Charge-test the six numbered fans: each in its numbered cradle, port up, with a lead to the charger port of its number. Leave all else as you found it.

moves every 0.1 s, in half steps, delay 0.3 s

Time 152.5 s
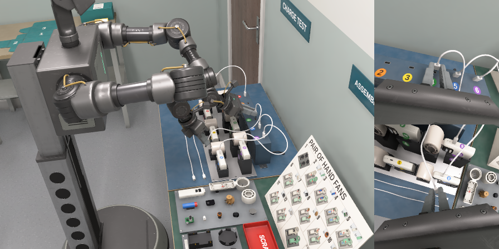C536 R501751564542590511558483420010e491652511 L555747605586550511512500401015e479670645

L500512500
L500510500
L500510500499500502500e502510505
L500512500e499518511
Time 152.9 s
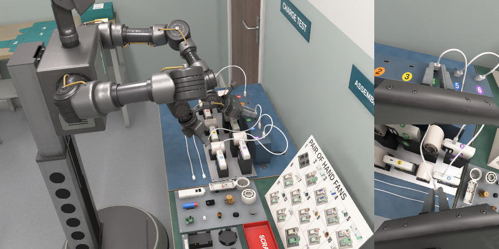C536 R501751564542590511558483420010e491652510 L555749606586549511512500401015e479672645

L500516500501500503500e501522512
L500520500
L500524500500500504500
L500524500
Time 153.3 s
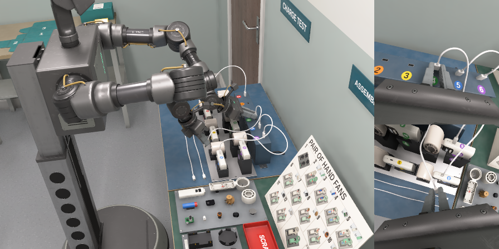C536 R501751564542590511558483420010e491652510 L555750605586550511513500401015e479674646

hold
hold
hold
L500508500
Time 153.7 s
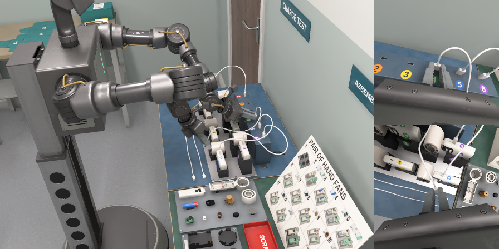C536 R501751564542590511558482420010e491652510 L555752605587549511513500401015e479676646

L500500500499500506513
L500498500
hold
hold
